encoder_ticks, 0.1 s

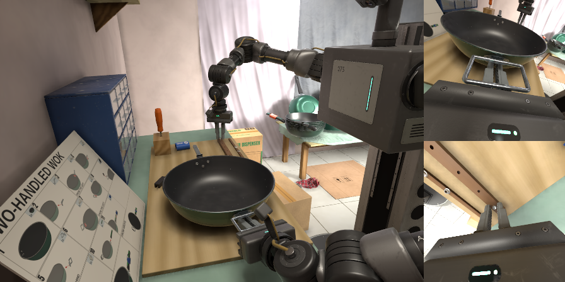R joints 112 52 -128 109 -67 6 -96, 477 -400 47, 0 0 -100, 87 -50 0, 14. L joints 75 58 -109 90 3 44 -116, 552 240 65, 17 -95 -25, -98 -18 0, 7. Torso joints 598. Base. Camera 701 727 475, -15 -92 -36, -98 18 -5
3321,2642,596,3290,1288,2115,953,14,2904,2713,810,3076,2082,2543,729,7,598,0,0,2048

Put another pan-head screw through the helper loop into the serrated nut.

3320,2642,596,3290,1288,2115,953,0,2904,2713,810,3076,2083,2543,729,0,598,0,0,2048
